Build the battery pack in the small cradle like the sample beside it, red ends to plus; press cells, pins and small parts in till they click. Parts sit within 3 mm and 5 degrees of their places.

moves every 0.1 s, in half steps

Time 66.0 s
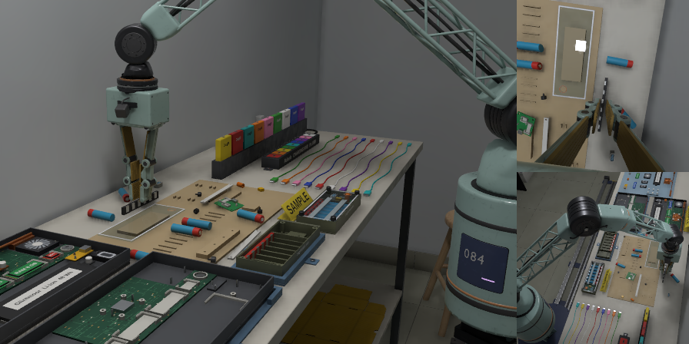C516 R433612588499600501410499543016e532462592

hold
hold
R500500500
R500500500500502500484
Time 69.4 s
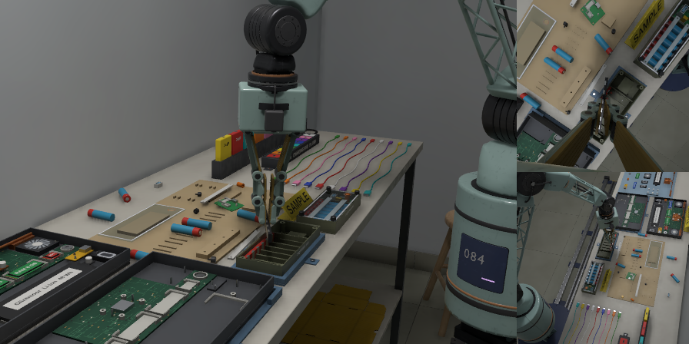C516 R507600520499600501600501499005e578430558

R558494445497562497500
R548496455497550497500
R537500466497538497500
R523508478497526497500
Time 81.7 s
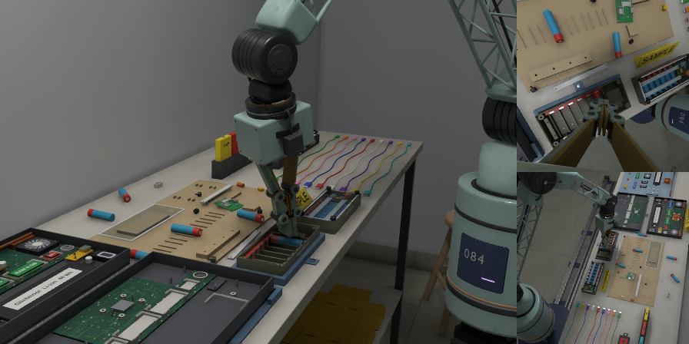C516 R515608525515597517584478550000e570438548

R501500501493572518500
R501498501493574518500
R500498503491574517500
R501498504491572517500
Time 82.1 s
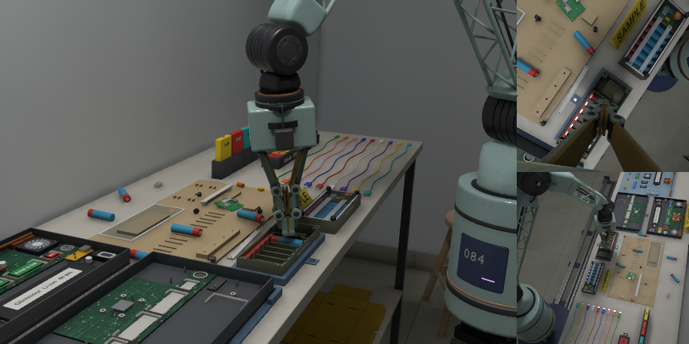C516 R515607526508600505600492496000e574433555

R501500504494570517500
R501502501496564516500
R500514500496540510500
R500526500497514503500
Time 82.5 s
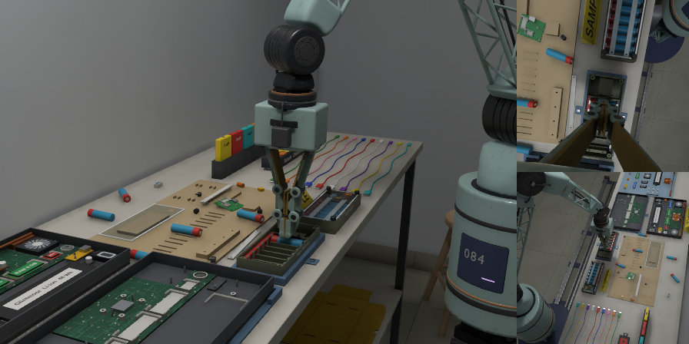C516 R515610526500600500591500459000e578430558

R500528500500502500500
R500524500
R500526500
hold
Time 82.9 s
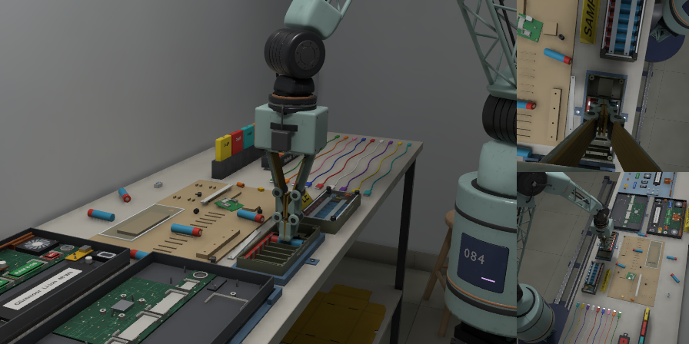C516 R515610526500600500591500459000e577430557

hold
R500508500
R496490501500498500500
R476474510500490500500
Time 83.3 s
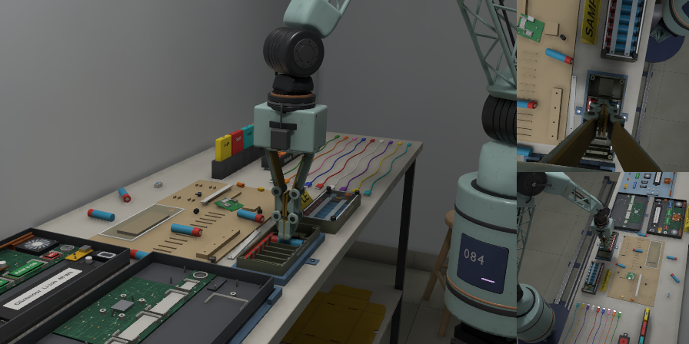C516 R514609526500600500592500460000e577430558

R452464520500478500525
R426476531499468499500
R406492536500460500500
R398502539500456500500
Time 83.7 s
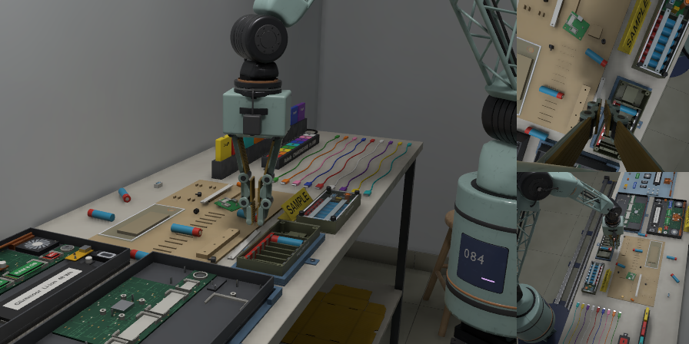C516 R497605533501600500599499485015e572432563

R399502538501456501500
R401502539500458503500
R405502538501460504500
R406502539501460504500
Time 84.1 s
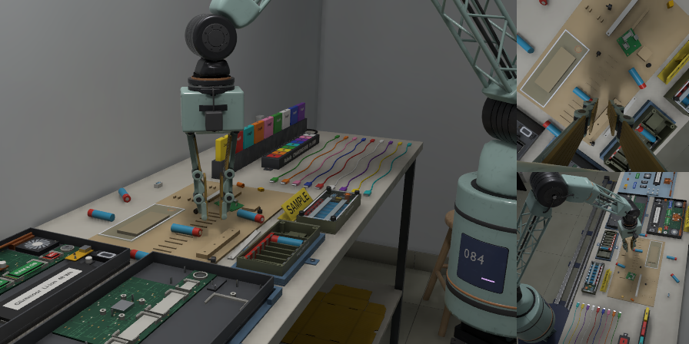C516 R476605541502600500599498517025e559440567

R404500536501458504500
R398502539501458504500
R399502538501458504500
R399502540501458504500
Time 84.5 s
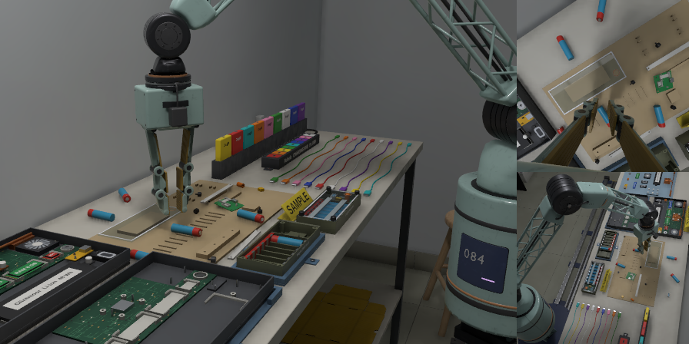C516 R454605550502600500588498548025e547449571

R399502540500458503500
R397502540499456504500
R398502539500456506500
R406502536501460504500
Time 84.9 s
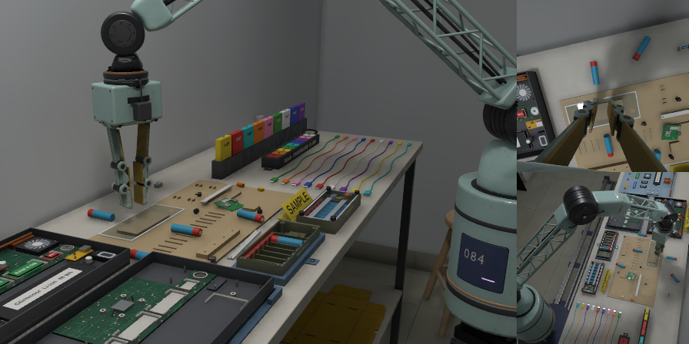C516 R432605559502600500567499574025e534462576

R416502532501464504500
R431502526500472506500
R446502519500478506500
R463506514501484504500
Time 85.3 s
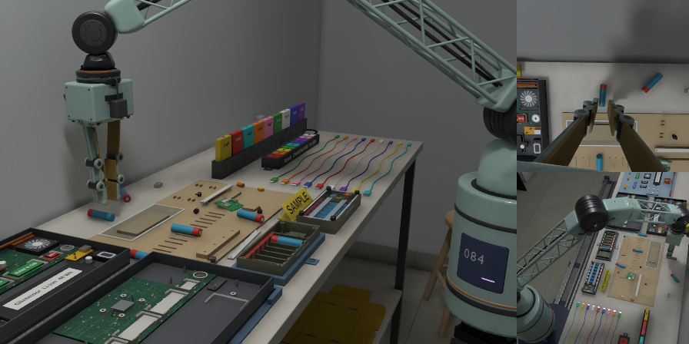C516 R418605564502600500551499586025e525474579

R473510510501490504500
R484512504500494503500
R491512503
R497512503
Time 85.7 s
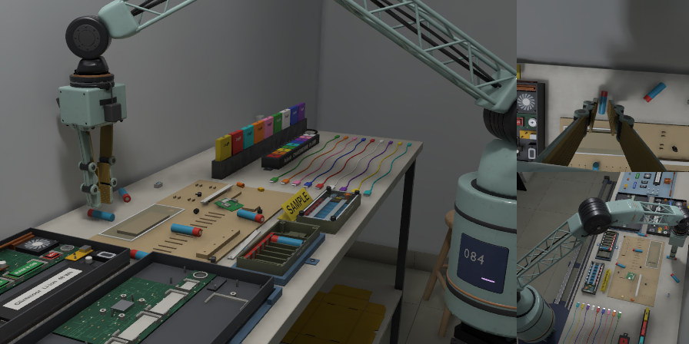C516 R415608565501600500547500588025e522478580

R500508500
R500508500
R500506500
R500504500
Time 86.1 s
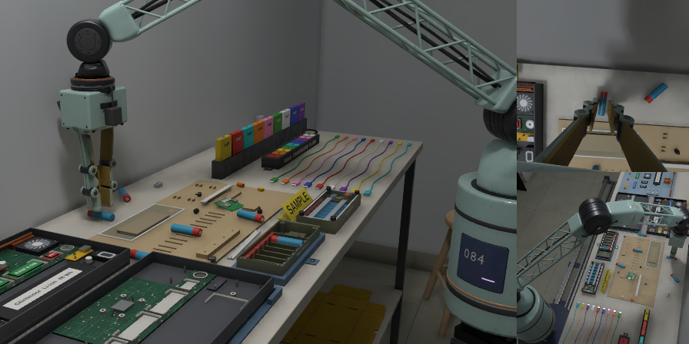C516 R415609565500600500547500588025e522478580

R500502500
hold
hold
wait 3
R500510497500498500500
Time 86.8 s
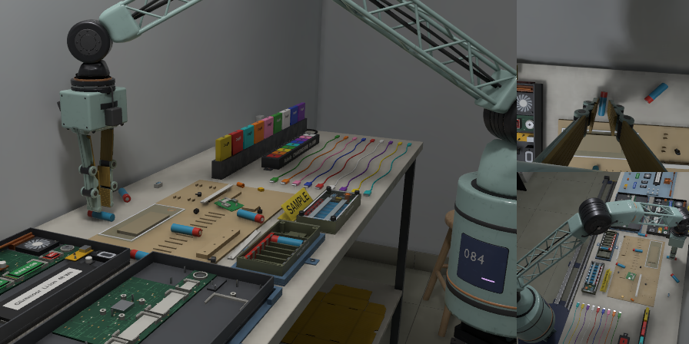C516 R415610565500600500547500588025e522478580

R500522497
R500526500
R500518500
R500508500
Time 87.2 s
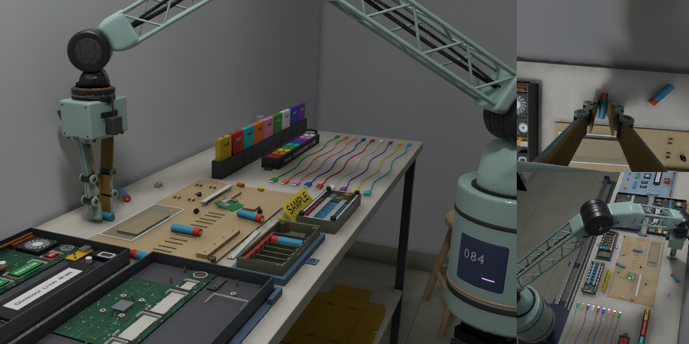C516 R415614565500600500547500588025e520480580

hold
hold
R500500500500500500484
R500500500
hold
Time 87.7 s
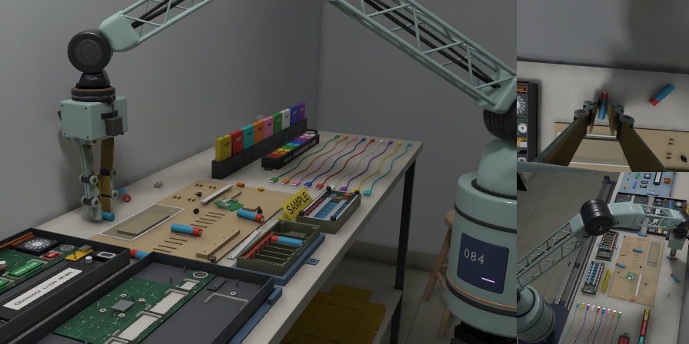C516 R415615565500600500547500588021e520480580

hold
hold
hold
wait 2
R503482497
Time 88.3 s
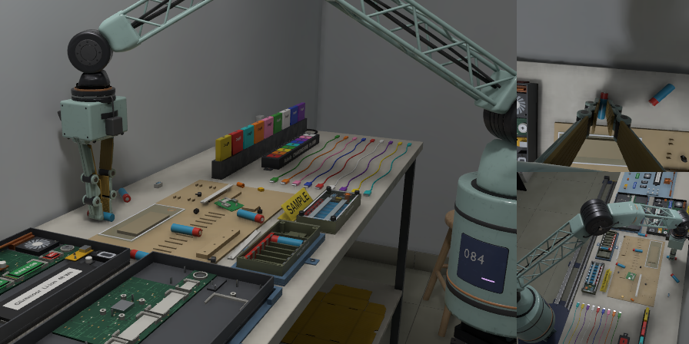C516 R415615565500600500547500588017e520480580

R510466493499498501500
R537464475494496503500
R565480455489496503500
R582488444486496503500
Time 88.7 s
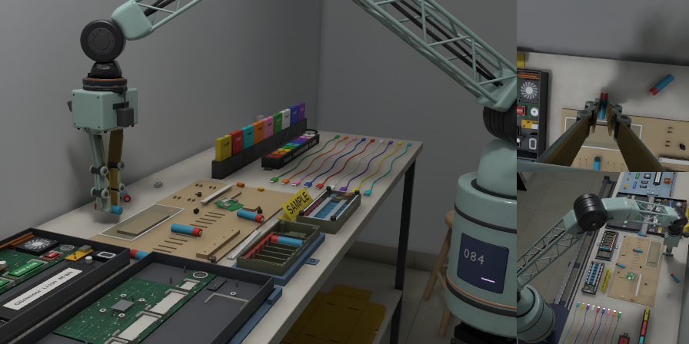C516 R422609559498600496545505589017e528469579

R588490441484496501500
R588492438484494498500
R587492440484494498500
R585494441486494500500
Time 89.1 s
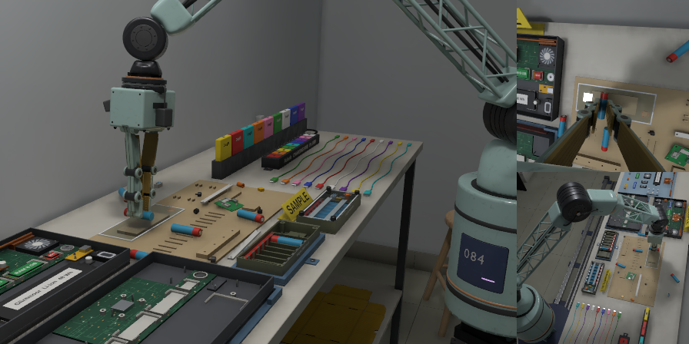C516 R442607546495599485541515590017e540455576

R587494440486496500500
R588492438487496499500
R587492440489498500500
R585494438490498499500
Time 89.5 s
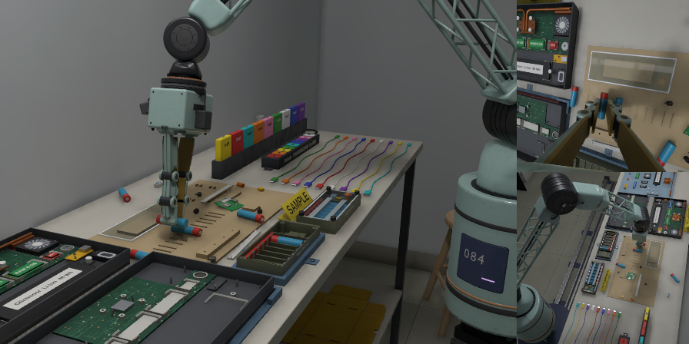C516 R461606533492597477539524589017e552444573

R587494440492498500500
R585494438493498501500
R587492437493500501500
R585494438494502500500
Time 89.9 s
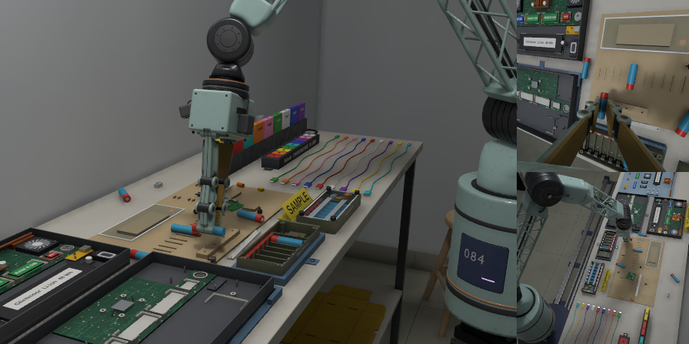C516 R480604519489595472538530588017e564436568

R584494440494502500500
R577494444
R568496452497500500500
R553496462497500500500
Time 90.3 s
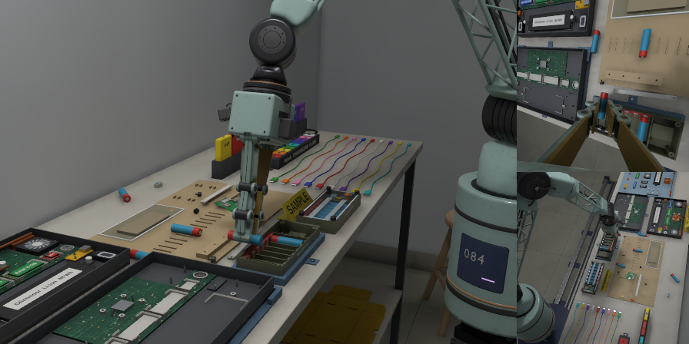C516 R497603508487595471539532586017e575430562

R541498471
R527504479497500497500
R517508486
R510510493497500500500
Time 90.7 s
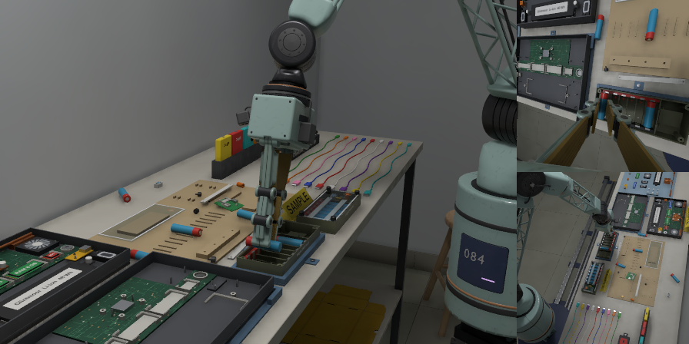C516 R504604503487594469539533586017e578429559

R504510496
R501510499
R501510499
R501506501
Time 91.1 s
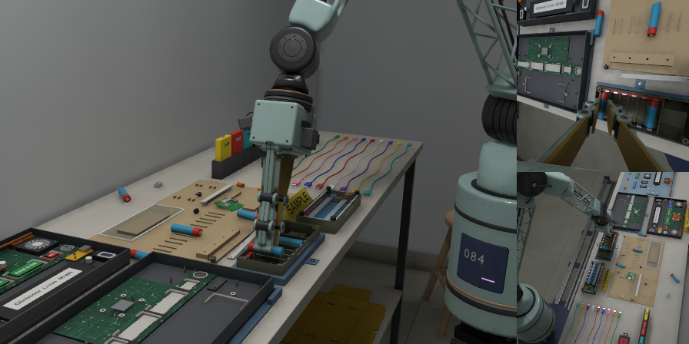C516 R505606502486594469539534586017e577430559

R501504501
R500504500
hold
R500502500
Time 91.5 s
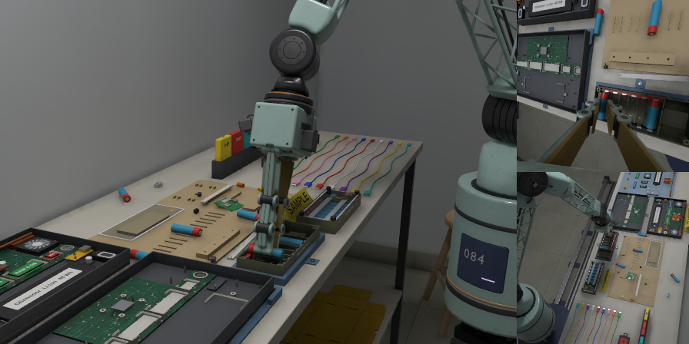C516 R505607502486594469539534586017e576431558

hold
hold
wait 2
R500504500
R500508500
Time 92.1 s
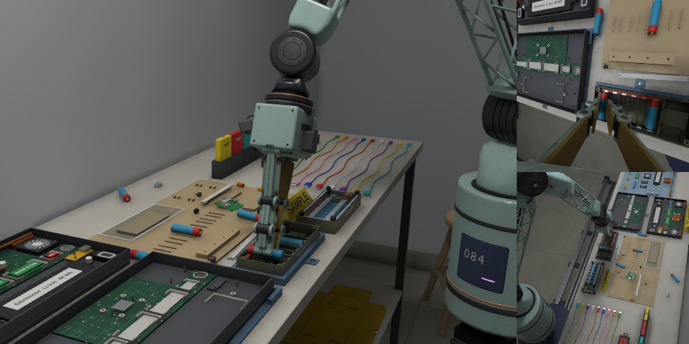C516 R505608502486594469539534586017e576431558

R500512500500498500500
R500514500500498500510
R500510500500500500505
R500504500
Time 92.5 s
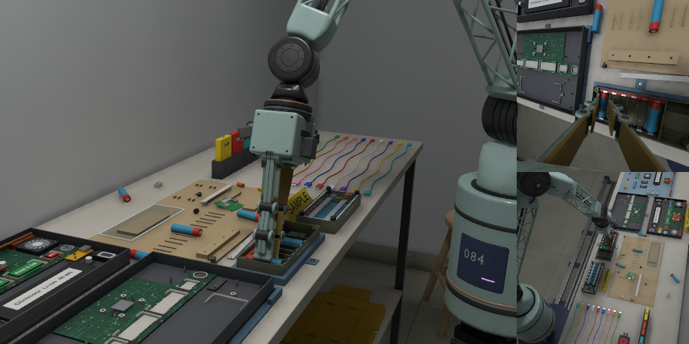C516 R505610502487594469538534586026e574432557

hold
hold
hold
hold
hold
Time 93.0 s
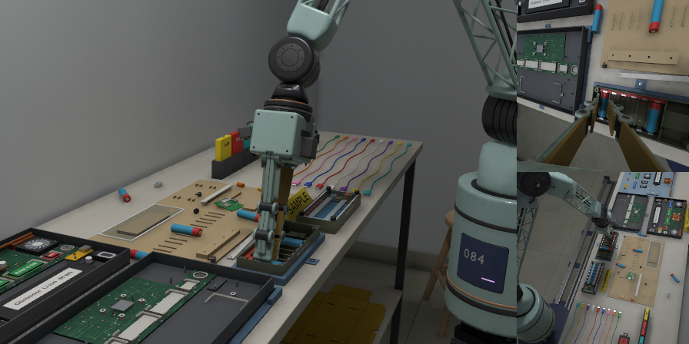C516 R505610502487594469538534586022e574432557

R499490499503486503500
R499482499507468504478
R499486499511448506500
R499496499513432507500
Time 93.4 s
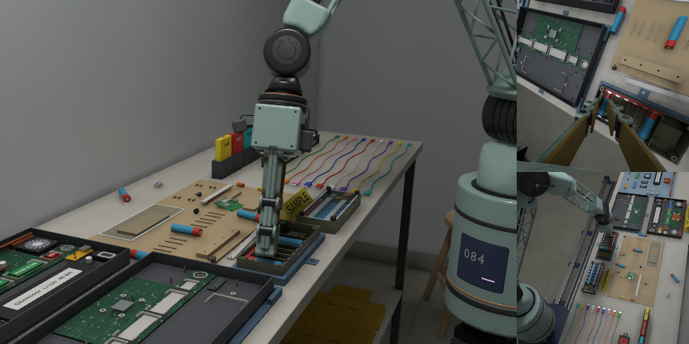C516 R504608502492595471509529595017e575432558

R499500499514426509500
R497498497517426509500
R497498497517426509500
R499500496518426507500
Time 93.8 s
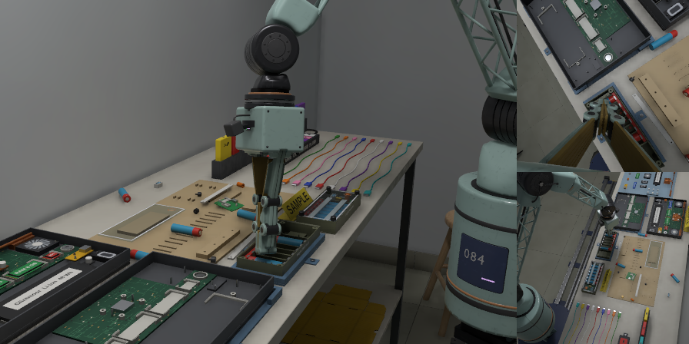C516 R504607501500598481453517587000e572434554

R500500497518428507500
R500500494521428507500
R499502496521430507500
R500506494520438506500
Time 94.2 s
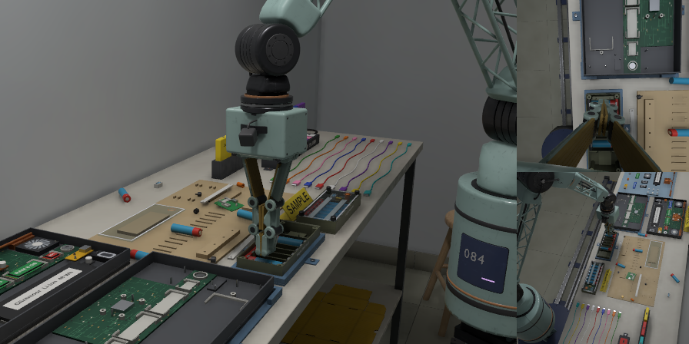C516 R504607500501600496414503550000e572437547

R501518499513462504500
R501526499
R500528500
R500524500
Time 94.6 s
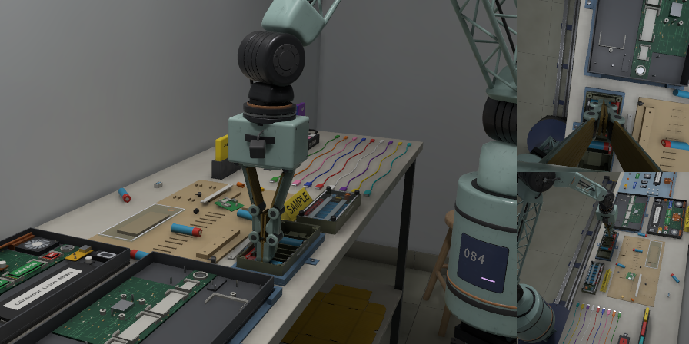C516 R504610500500600500408500540000e571439543

R500526500
hold
hold
R500534500
R500538500
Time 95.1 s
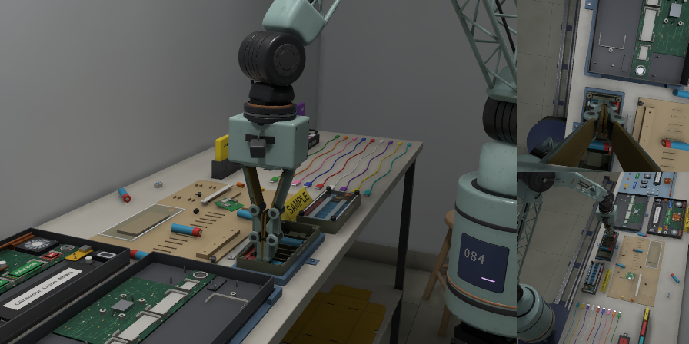C516 R504610500499600499408500540000e571439544

R500540500
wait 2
R500522500
R499504501
R491480508501512499500
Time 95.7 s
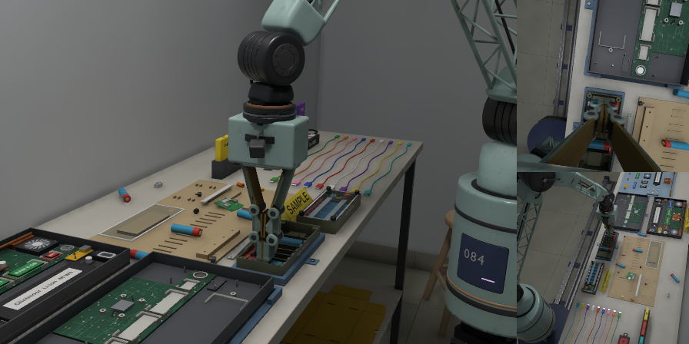C516 R504610500500600500409500540000e571439544

R480460520500524500525
R459466541500548500500
R439488560500570500500
R430504572500578500500
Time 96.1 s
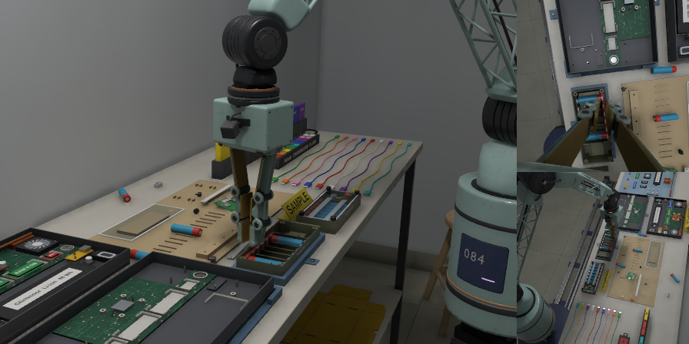C516 R495605509500600500428500569022e569438550

R430500572500580500500
R430500572501580501500
R430502572501578501500
R433502569501576501500
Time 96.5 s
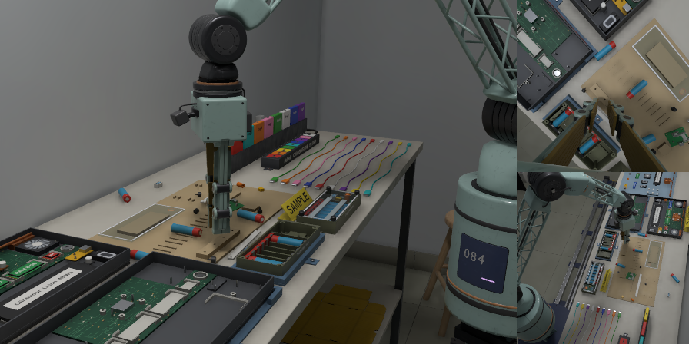C516 R480605525501600499481501598025e560441559

R436502566503572503500
R447500552503558503500
R460502539503544503500
R470502530503534503500
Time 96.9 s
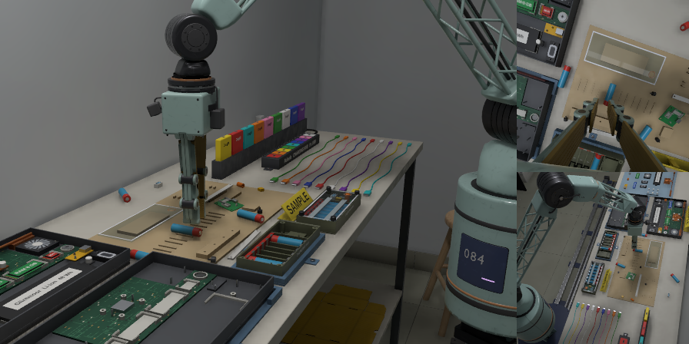C516 R468605537501600499527500596025e554445565

R479502521503524503500
R484506515501516501500
R490510510501510501500
R496512504501506501500
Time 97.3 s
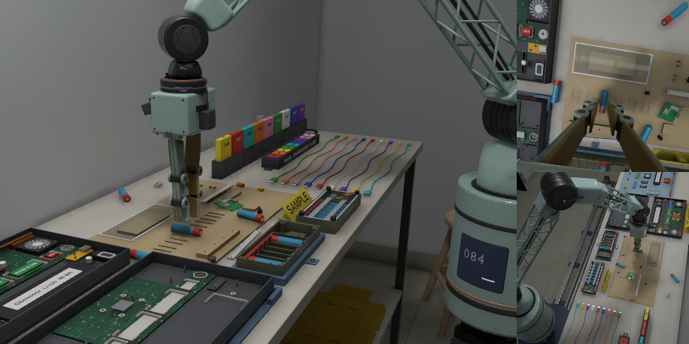C516 R464606540501600500540500592025e551447567

R500508500
R500506500
R500506500
hold
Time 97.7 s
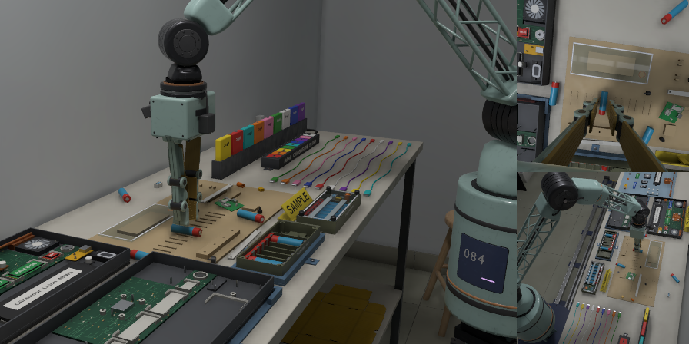C516 R464608540500600500541500591025e551447566

R500502500
hold
hold
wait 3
R501512501
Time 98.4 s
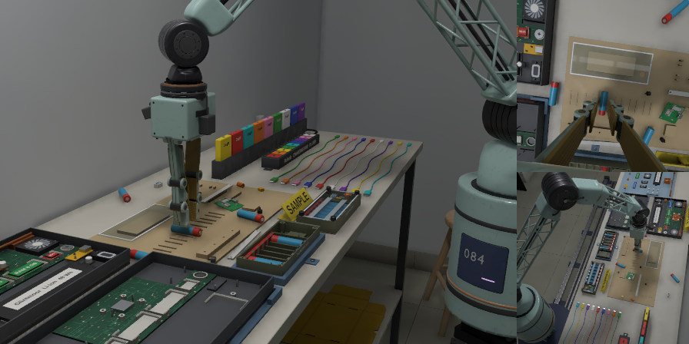C516 R464608540500600500541500591025e551447566

R503522503
R501524501
R500518500
R500512500
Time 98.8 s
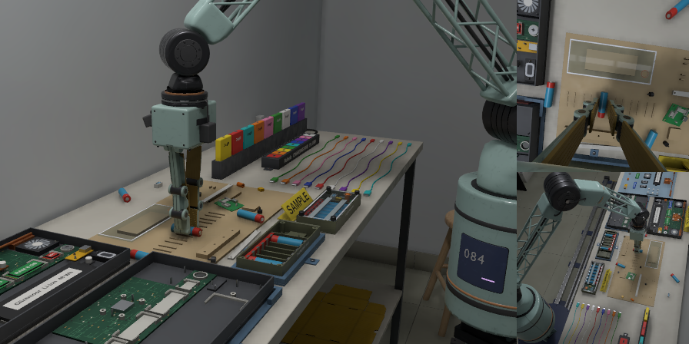C516 R464612541500600500541500591025e549449566

hold
hold
R500500500500500500484
hold
hold
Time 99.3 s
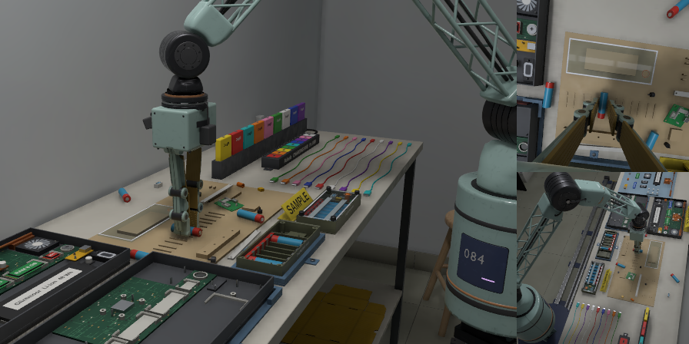C516 R464613541500600500541500591022e548449566

hold
hold
hold
hold
hold
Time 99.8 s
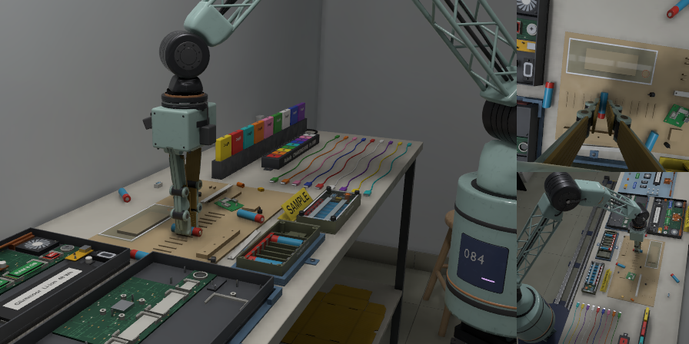C516 R464613541500600500541500591017e548449566

R506484497500488500500
R514472494501472499500
R527472487503450497500
R537486483503432494500
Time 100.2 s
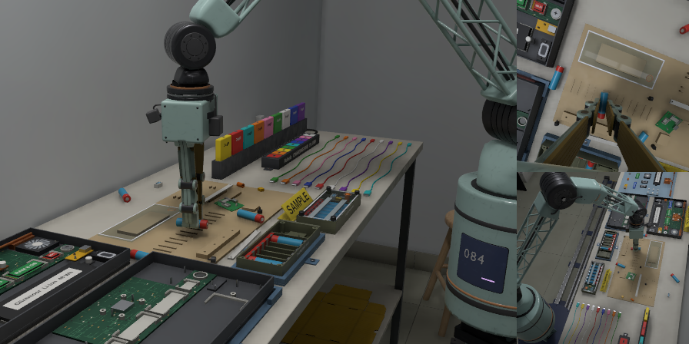C516 R469608539501600501513498599017e552446565

R541490482503424492500
R541492482503422492500
R541492482503422492500
R541492482503422492500
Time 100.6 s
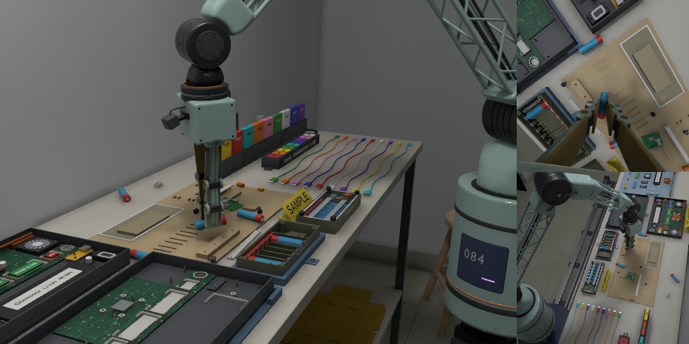C516 R478607535504600505454497589017e556444562

R541490482501422490500
R541492482503424489500
R543492480501424487500
R543492480500422489500
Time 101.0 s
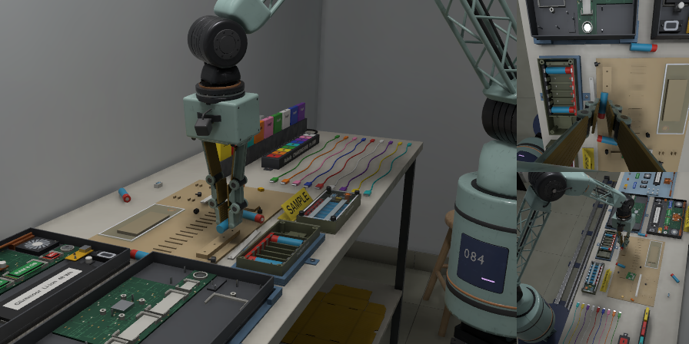C516 R487605531507599510412501547017e561441557

R541492482499422487500
R543492480500424486500
R541492482502424484500
R541492482500424486500
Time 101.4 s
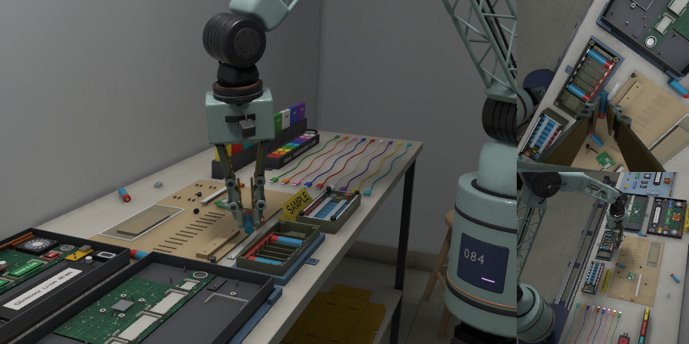C516 R497603527508599515401510489017e566439553

R541492482499424484500
R543492480499422484500
R541492482500424483500
R540492483499428482500
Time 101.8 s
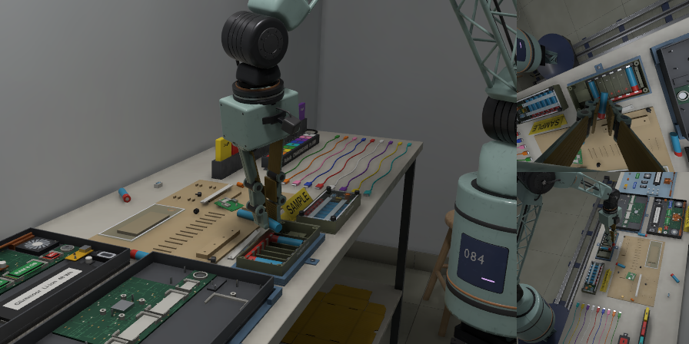C516 R506601523509598520426520436017e571437549

R535496485499438484500
R530502487499448487500
R521510490500462489500
R514518494500474492500
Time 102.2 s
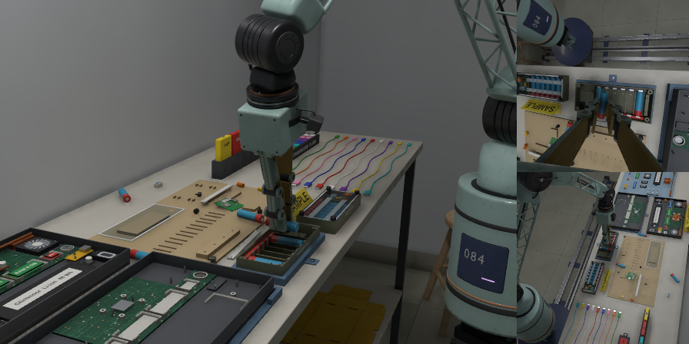C516 R512602520510597523456525414017e574437546

R507520496499486496500
R503516497499494499500
R500510500
R500508500
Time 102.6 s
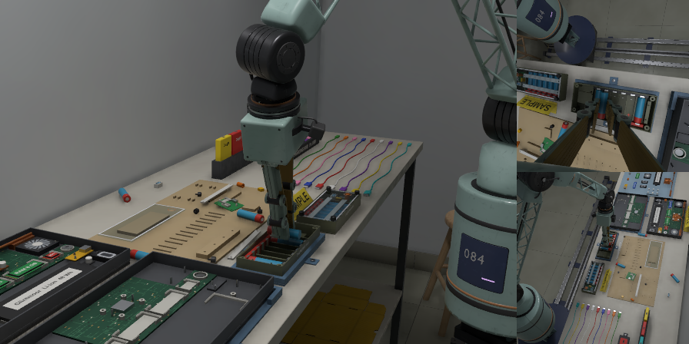C516 R512606520510597523461526412017e572438544

R500506500
R500506500
R500504500
hold
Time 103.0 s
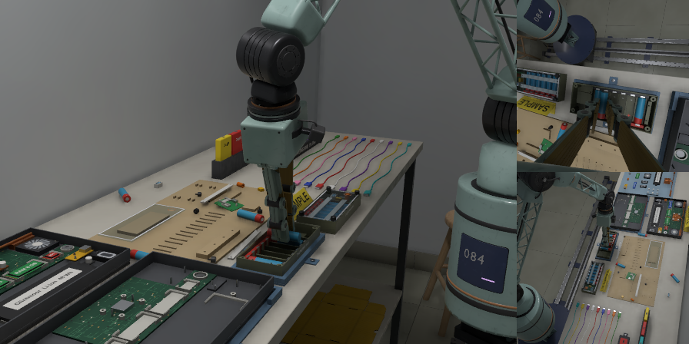C516 R512607520510597523460525412017e572439544

hold
R500500500
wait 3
R500504500500500497500
R499508501497502494500
R499512501
R499514501
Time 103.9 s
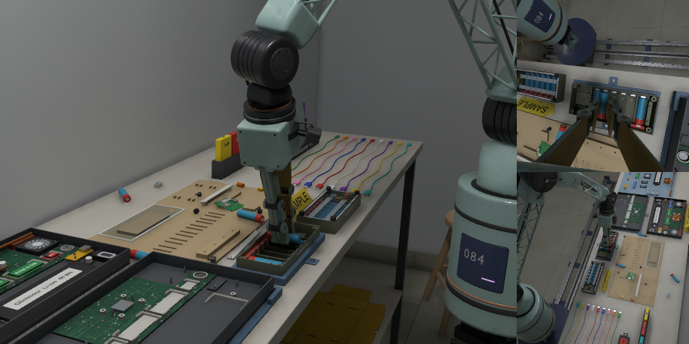C516 R512608520513597522460526412017e570440544

R500514500
R500512500500500500510
R500506500500500500505
hold
